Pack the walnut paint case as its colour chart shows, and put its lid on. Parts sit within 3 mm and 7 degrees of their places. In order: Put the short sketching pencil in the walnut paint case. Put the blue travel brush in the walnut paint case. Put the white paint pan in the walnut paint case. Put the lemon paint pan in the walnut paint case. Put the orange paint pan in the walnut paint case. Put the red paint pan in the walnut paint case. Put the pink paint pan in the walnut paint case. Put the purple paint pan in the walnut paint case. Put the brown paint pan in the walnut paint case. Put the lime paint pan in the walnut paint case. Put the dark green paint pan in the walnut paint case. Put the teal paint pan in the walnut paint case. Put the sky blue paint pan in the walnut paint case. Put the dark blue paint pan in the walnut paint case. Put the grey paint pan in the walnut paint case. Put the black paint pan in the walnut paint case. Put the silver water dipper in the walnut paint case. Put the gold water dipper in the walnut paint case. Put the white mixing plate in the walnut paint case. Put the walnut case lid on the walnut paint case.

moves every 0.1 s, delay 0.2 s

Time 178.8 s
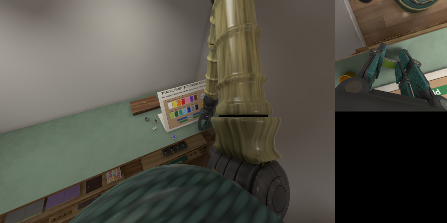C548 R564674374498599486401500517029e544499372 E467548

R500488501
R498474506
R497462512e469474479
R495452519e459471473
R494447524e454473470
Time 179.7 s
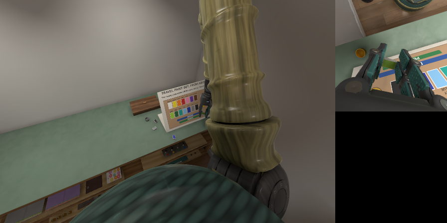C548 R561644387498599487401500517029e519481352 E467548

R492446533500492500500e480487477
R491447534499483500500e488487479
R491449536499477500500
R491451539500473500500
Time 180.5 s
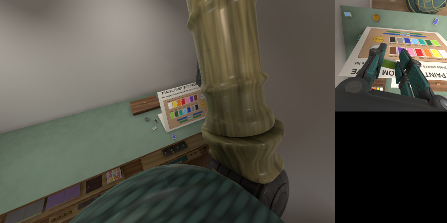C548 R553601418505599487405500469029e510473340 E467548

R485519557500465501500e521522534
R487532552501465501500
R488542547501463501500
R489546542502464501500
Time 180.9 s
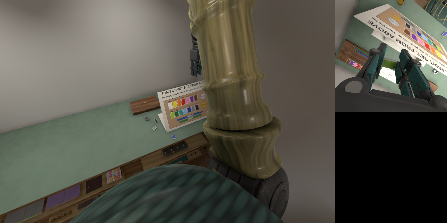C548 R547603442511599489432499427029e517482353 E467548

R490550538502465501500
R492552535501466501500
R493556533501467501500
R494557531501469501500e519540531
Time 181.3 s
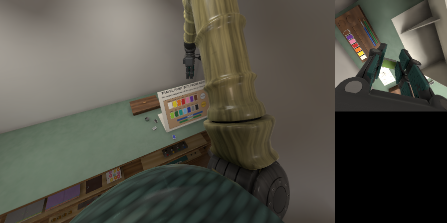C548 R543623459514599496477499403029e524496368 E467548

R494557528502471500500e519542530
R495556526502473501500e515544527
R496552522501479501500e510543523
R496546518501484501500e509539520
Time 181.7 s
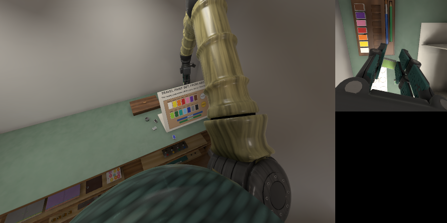C548 R540647472514599502521499402029e530515380 E467548

R497535512501491500500e506530514
R499524506e503520508
R499512502e501511504
Re500503501
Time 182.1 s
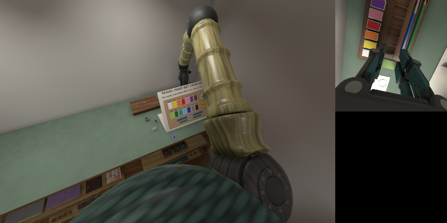C548 R539665479513599505539499408029e532528386 E467548

R500500499
hold
hold
hold
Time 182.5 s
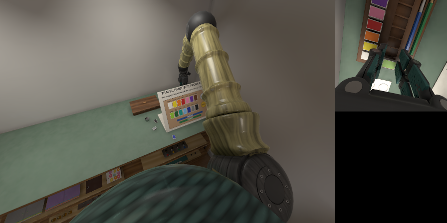C548 R539667480513599505540500408029e532529387 E467548

R499502500
R499505500
R499507500
R500506500
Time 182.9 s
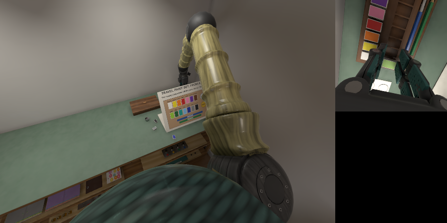C548 R539668480513599505540499408029e532530387 E467548

R500504499
R499502499
R499503499
hold
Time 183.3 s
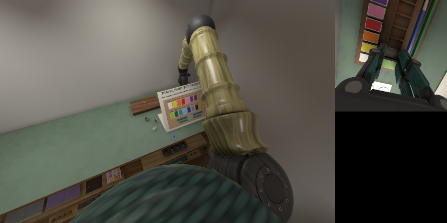C548 R538670480513599505540500408029e532532388 E467548

R500501499
hold
hold
R500500500500500500510
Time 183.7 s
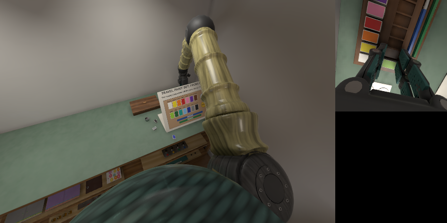C548 R539671480513599505540500408029e532532388 E467548

R500500500500500500506
hold
hold
hold
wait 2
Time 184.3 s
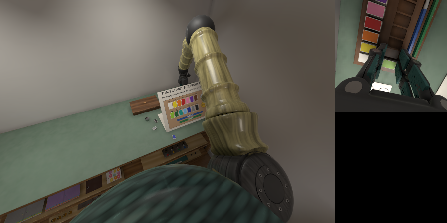C548 R539671480513599505540500408032e532532388 E467548

hold
R499495499
R499490499
R494487493500499501509
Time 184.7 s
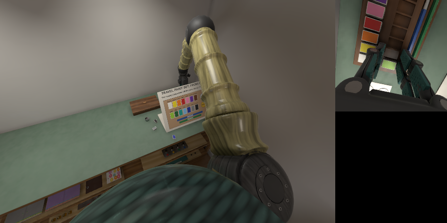C548 R539670480513599505540500408035e532532388 E467548

R485486482500498502500
R474488470499496503500
R466492461498494504500
R462497456497493505500
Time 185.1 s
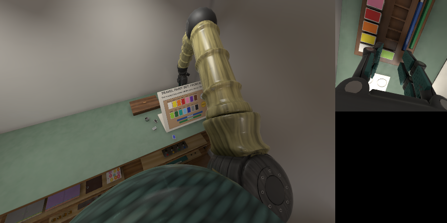C548 R532665473510599505543500409044e530523384 E467548

R461501455496492506500
R465504458496493505500
R470507464497495504500e500491495
R477510473498497503500
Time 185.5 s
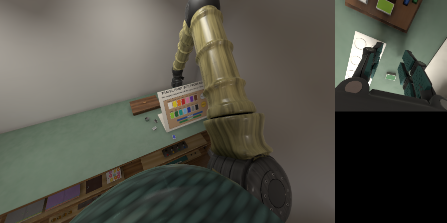C548 R517666455503600502552500415044e528514380 E467548

R486512485
R494510492
R498505497
hold
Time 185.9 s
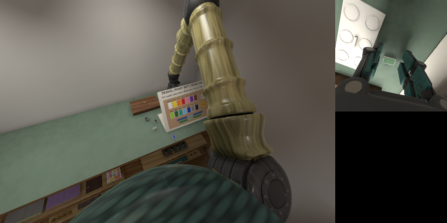C548 R510670447500600500554500416044e527514379 E467548

hold
hold
R499508500
R499514500
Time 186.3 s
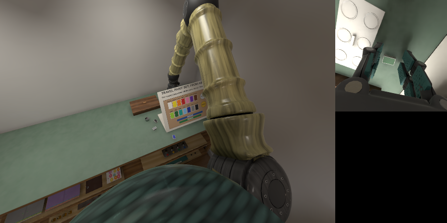C548 R510670447500600500554500416044e527514380 E467548

R500512499
R500504500
hold
R499499499500500500479
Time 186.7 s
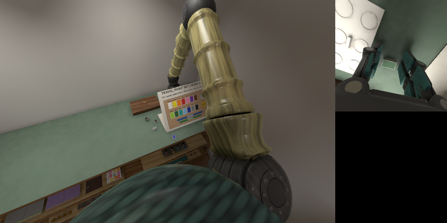C548 R510675446500600500554500416044e526517381 E467548

hold
R500500500
hold
hold
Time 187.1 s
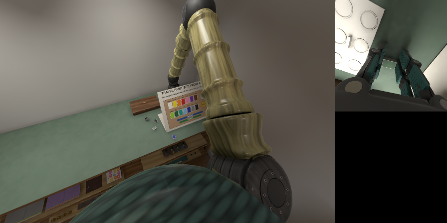C548 R510675446500600500554500416029e526517381 E467548

hold
R499495499500500500492
R501489501
R506481506500501500500
R513476514500502500500
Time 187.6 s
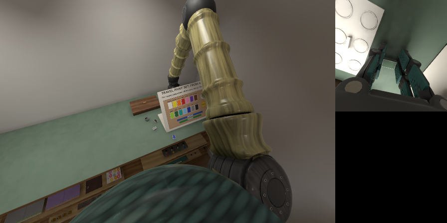C548 R510674446500600500554500416029e527516380 E467548

R524480525500504500500
R533487533500505500500
R537494538500506500500e525515510
R537498539500506500500e523519511
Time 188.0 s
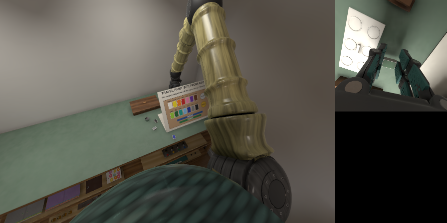C548 R518665455500600500551500414029e534515381 E467548

R537500538500506500500e521524512
R535501536501505499500e518524511
R531502532501504499500
R525503527501503500500
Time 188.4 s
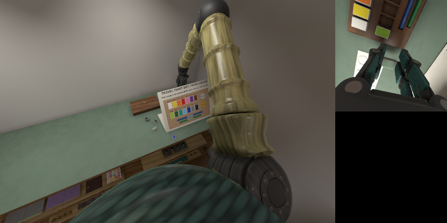C548 R534664471500600499543499410029e543525386 E467548

R517505518
R511506511
R504503504
hold
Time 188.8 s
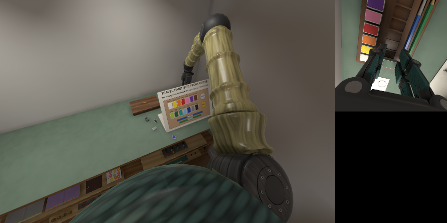C548 R544667481500600499540499408029e547533389 E467548

R499499499
hold
hold
R500503500
